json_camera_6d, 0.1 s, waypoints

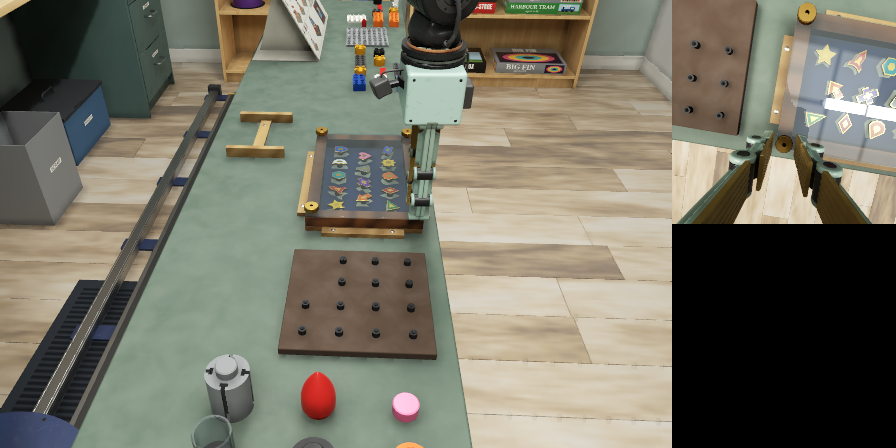R 137 -41 938, 0 80 60, 1 -60 80, 32. Base. Camera 589, 0 -80 -60
{"arm": {"position": [0.137, -0.041, 0.938], "rotation": [-1.000, -0.005, 0.008, 0.009, -0.598, 0.801], "gripper": 0.032}, "base": [0.000, 0.000, 0.000]}

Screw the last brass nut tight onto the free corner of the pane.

{"arm": {"position": [0.137, -0.041, 0.939], "rotation": [-1.000, -0.006, 0.010, 0.011, -0.598, 0.801], "gripper": 0.000}, "base": [0.000, 0.000, 0.000]}
